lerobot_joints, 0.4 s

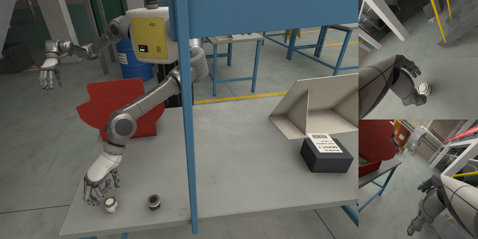R joints -9 62 15 135 70 -60 3, 497 -404 1002, 23 13 -97, 84 48 26, 104, tips 9 -10 133, 25 110 136, 6 112 135, -12 113 132. L joints 68 43 -78 61 69 -39 29, 854 279 875, 0 0 -100, -98 22 0, 60, tips 12 -12 134, 25 -89 135, 7 -88 136, -11 -43 71. Torso joints 740. Base. Camera 1114 727 1409, -73 -43 -54, -46 88 -8
{"right_j1.pos": -9.4, "right_j2.pos": 61.9, "right_j3.pos": 14.7, "right_j4.pos": 134.8, "right_j5.pos": 69.6, "right_j6.pos": -60.0, "right_j7.pos": 3.2, "right_grip.pos": 100, "right_thumb_x.pos": 8.7, "right_thumb_y.pos": -10.4, "right_thumb_z.pos": 132.9, "right_index_x.pos": 25.1, "right_index_y.pos": 110.1, "right_index_z.pos": 135.6, "right_middle_x.pos": 6.4, "right_middle_y.pos": 112.3, "right_middle_z.pos": 135.4, "right_ring_x.pos": -11.6, "right_ring_y.pos": 113.2, "right_ring_z.pos": 131.6, "left_j1.pos": 68.3, "left_j2.pos": 43.0, "left_j3.pos": -78.4, "left_j4.pos": 60.9, "left_j5.pos": 69.0, "left_j6.pos": -38.5, "left_j7.pos": 29.3, "left_grip.pos": 58, "left_thumb_x.pos": 12.3, "left_thumb_y.pos": -12.4, "left_thumb_z.pos": 133.9, "left_index_x.pos": 25.4, "left_index_y.pos": -88.5, "left_index_z.pos": 135.5, "left_middle_x.pos": 7.1, "left_middle_y.pos": -88.5, "left_middle_z.pos": 135.6, "left_ring_x.pos": -10.7, "left_ring_y.pos": -43.4, "left_ring_z.pos": 71.1, "t1.pos": 740.3, "forward.pos": 0.0, "left.pos": 0.0, "turn_left.pos": 0.0}

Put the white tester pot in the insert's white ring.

{"right_j1.pos": -9.3, "right_j2.pos": 61.9, "right_j3.pos": 14.6, "right_j4.pos": 134.8, "right_j5.pos": 69.6, "right_j6.pos": -60.0, "right_j7.pos": 3.2, "right_grip.pos": 100, "right_thumb_x.pos": 9.1, "right_thumb_y.pos": -10.5, "right_thumb_z.pos": 133.0, "right_index_x.pos": 25.2, "right_index_y.pos": 112.2, "right_index_z.pos": 135.4, "right_middle_x.pos": 6.4, "right_middle_y.pos": 112.5, "right_middle_z.pos": 135.3, "right_ring_x.pos": -11.5, "right_ring_y.pos": 113.0, "right_ring_z.pos": 131.5, "left_j1.pos": 67.1, "left_j2.pos": 38.9, "left_j3.pos": -78.0, "left_j4.pos": 52.9, "left_j5.pos": 72.1, "left_j6.pos": -36.1, "left_j7.pos": 23.4, "left_grip.pos": 44, "left_thumb_x.pos": 13.9, "left_thumb_y.pos": -21.3, "left_thumb_z.pos": 133.9, "left_index_x.pos": 25.4, "left_index_y.pos": -80.8, "left_index_z.pos": 135.5, "left_middle_x.pos": 7.1, "left_middle_y.pos": -79.6, "left_middle_z.pos": 135.6, "left_ring_x.pos": -10.7, "left_ring_y.pos": -43.4, "left_ring_z.pos": 71.2, "t1.pos": 740.4, "forward.pos": 0.0, "left.pos": 0.0, "turn_left.pos": 0.0}
